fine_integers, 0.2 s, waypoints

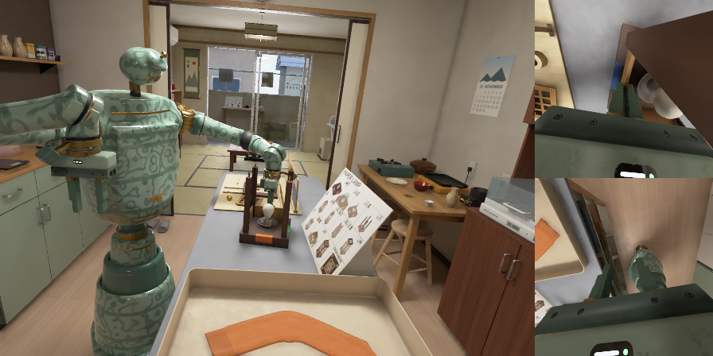R 419 -418 1120, 0 0 -100, -86 -51 0, 40. L 526 240 930, 3 -7 -100, 38 -92 8, 5. Base. Camera 1032 -777 1405, -44 85 -30, 87 48 7
41908,-41823,112032,-27316,15499,14,4028,52563,24046,92966,30098,5907,177,547,0,0,0

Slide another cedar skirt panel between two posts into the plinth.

41937,-41821,112020,-27318,15500,16,4028,52610,24023,92915,30098,5908,171,1951,-3,-16,-2
